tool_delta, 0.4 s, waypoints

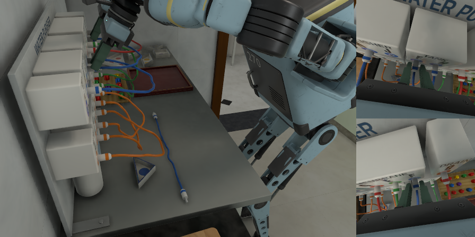R -265 266 871, -53 83 -15, -27 0 96, 21. L -201 265 639, -54 83 -15, -27 0 96, 21. Base. Camera 1409, 1 56 83, 100 -1 0

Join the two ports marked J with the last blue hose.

R430501431489499518500 L430475432511499483500 B500500500
